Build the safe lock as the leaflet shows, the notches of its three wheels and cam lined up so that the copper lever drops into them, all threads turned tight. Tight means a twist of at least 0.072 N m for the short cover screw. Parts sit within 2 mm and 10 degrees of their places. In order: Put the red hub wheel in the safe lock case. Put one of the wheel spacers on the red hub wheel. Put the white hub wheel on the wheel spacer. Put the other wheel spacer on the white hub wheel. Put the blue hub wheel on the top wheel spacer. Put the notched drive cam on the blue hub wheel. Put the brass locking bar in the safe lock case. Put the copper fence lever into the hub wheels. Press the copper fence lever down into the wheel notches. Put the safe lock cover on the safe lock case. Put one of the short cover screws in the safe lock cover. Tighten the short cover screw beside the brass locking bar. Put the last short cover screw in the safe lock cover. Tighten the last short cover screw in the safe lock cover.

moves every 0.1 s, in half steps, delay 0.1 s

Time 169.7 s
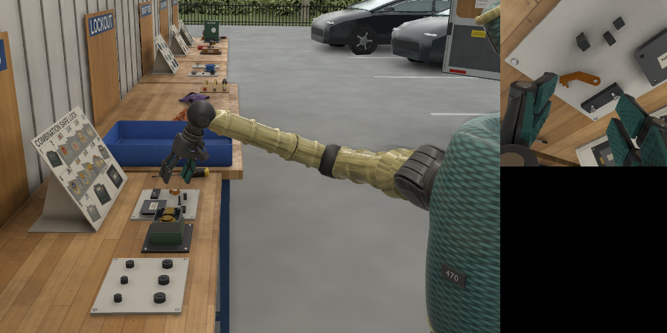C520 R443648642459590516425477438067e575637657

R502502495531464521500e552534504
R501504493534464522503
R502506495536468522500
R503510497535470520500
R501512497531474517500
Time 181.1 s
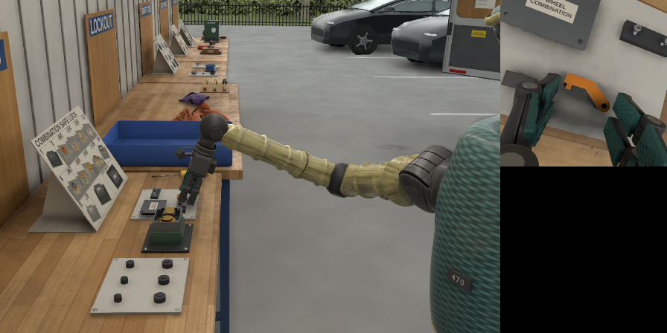C520 R454657629464593504495494600061e581654653

R495476498512460486495
R492482497514450483500
R494488496515444480495
R494492496513442479500
R492492497511442480496e474450505
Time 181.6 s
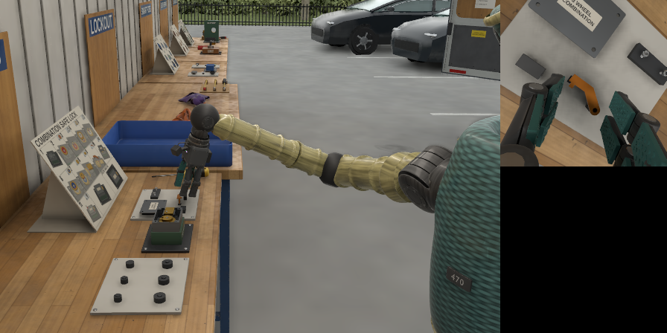C520 R453652629474597503459487590053e574644655

R492494497509440481500
R492492497507440482496
R492492497505442482500
R494492496504442483500
R496494495503450486500e480454500
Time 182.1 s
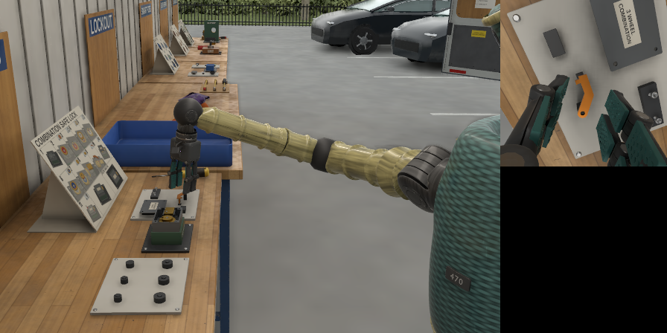C520 R450650629491600500415492552044e566631655

R498494494500462489500
R500496496499478494500
R500498496501490497497
R502498495
hold
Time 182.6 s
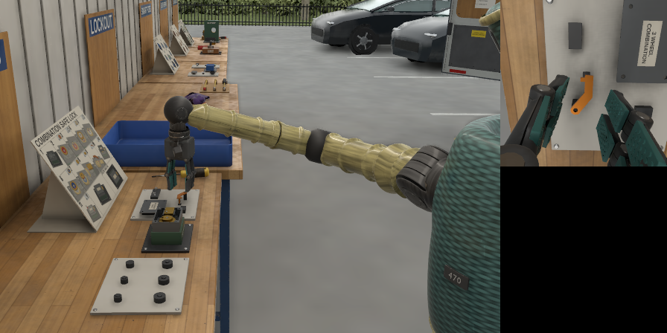C520 R449649629500600500403500524042e562624654

hold
hold
hold
hold
hold
R500512496500502500491
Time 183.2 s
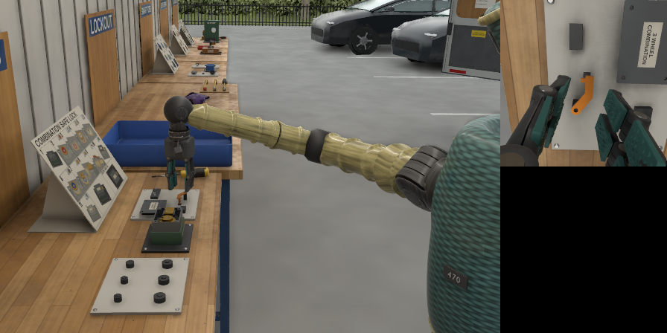C520 R449649629500600500403500524041e562624654

R501524493500502500487
R501526493
R500520496
R500514496
R501510497
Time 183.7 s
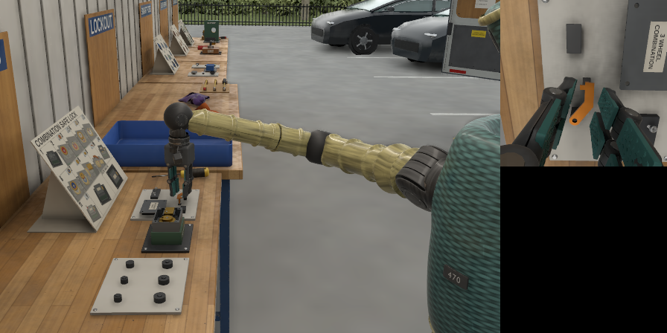C520 R449654628500600500403500525028e563625655

R501506497
hold
R501500497500500500488
hold
hold
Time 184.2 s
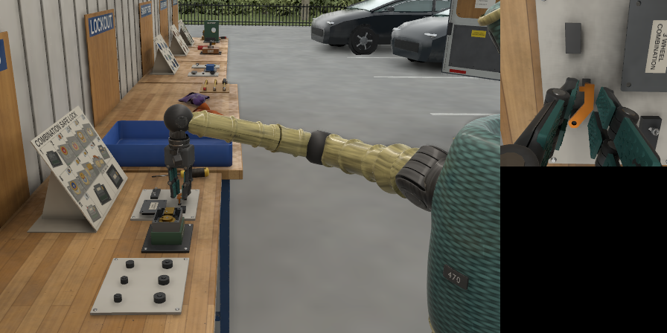C520 R449655628500600500403500525021e563625655

hold
hold
R500500496500500500495
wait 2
R503500497
R503496497
R501478497
R500454496
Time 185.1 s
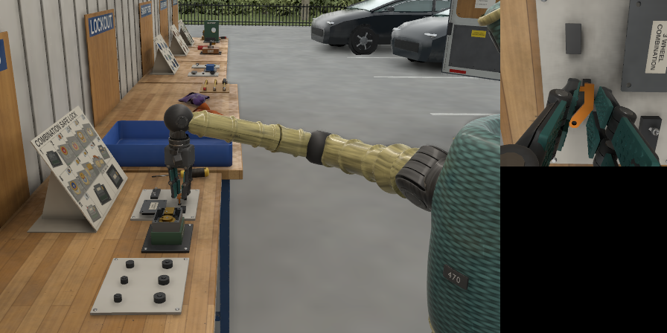C520 R449655628500600500403500525020e563626655

R500432489
R499424478
R496434450
R494452420
R490472402
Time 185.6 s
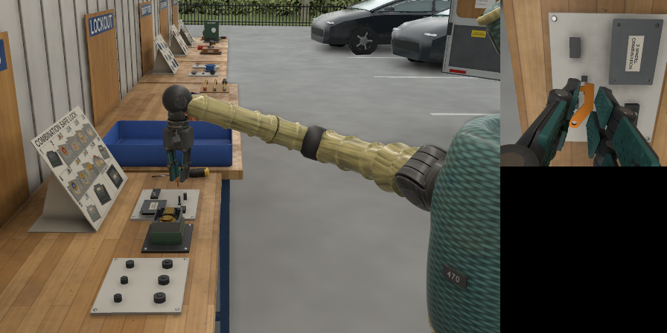C520 R448640625499600500403499525020e558620653

R492488395
R492496395
R490496396497498499500
R490496396
R488500396
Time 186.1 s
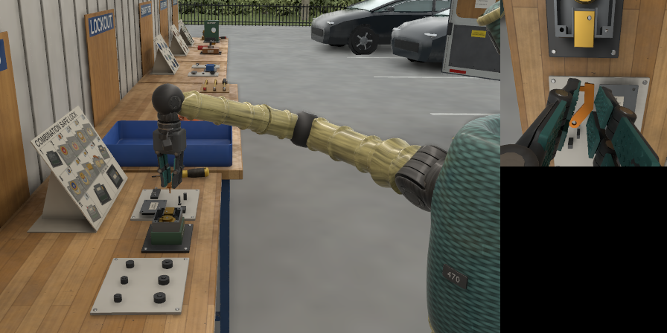C520 R446634596500600501403500524020e548607648

R489504400
R489512409
R492526440
R494536472
R496530495
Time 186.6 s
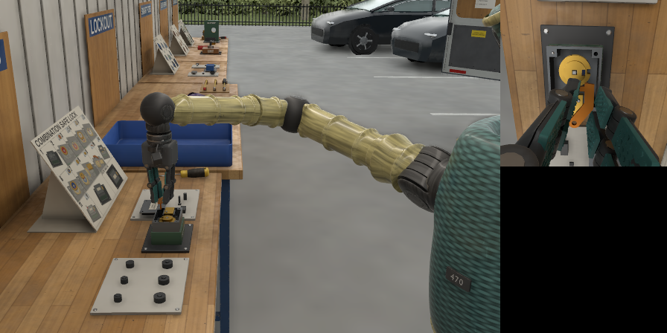C520 R444636571501600501403500524020e538595641

R497520508
hold
hold
hold
hold
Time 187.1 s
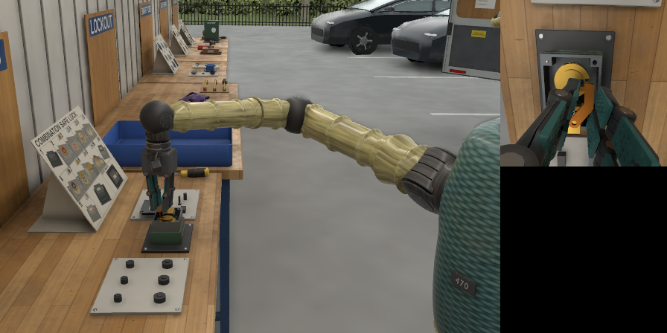C520 R443640570500600499403501524020e539597642

hold
hold
R504494489
R506492489
R506492489
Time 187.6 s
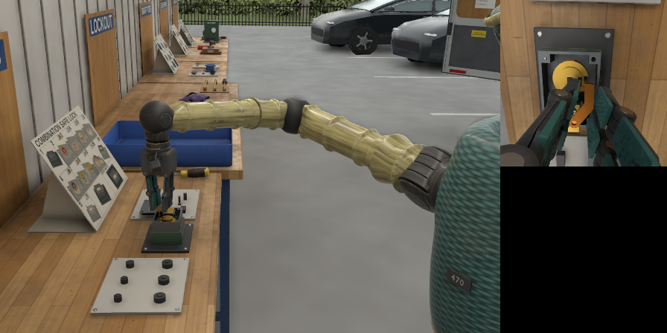C520 R443640571500600499403500524020e538596641

R505496491
hold
hold
hold
R499508503
